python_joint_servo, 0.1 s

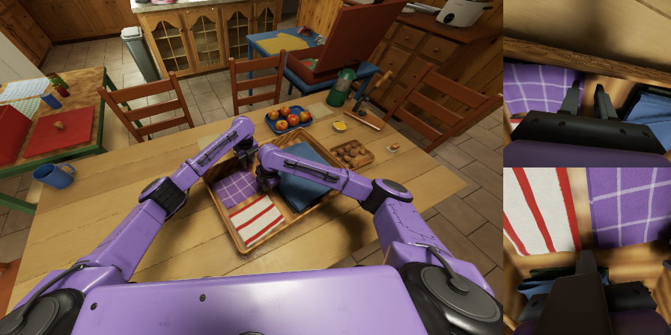R joints 56 33 106 103 -82 -112 -20, 452 -86 47, 0 0 -100, 85 53 0, 0. L joints 60 0 121 56 -90 -113 -68, 574 -16 64, -2 -7 -100, 48 -87 5, 29. Torso joints 739. Base. Camera 122 -5 684, 57 -4 -82, -6 -100 0
right.servo_j([0.978, 0.577, 1.844, 1.795, -1.423, -1.958, -0.353])
right.gripper.move(0.000)
left.servo_j([1.046, 0.008, 2.104, 0.984, -1.579, -1.980, -1.184])
left.gripper.move(0.029)
torso.move(0.739)
base.move(0.000, 0.000, 0.000)

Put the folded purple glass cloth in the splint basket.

right.servo_j([0.978, 0.577, 1.843, 1.794, -1.423, -1.957, -0.345])
right.gripper.move(0.040)
left.servo_j([1.046, 0.011, 2.105, 0.988, -1.576, -1.983, -1.182])
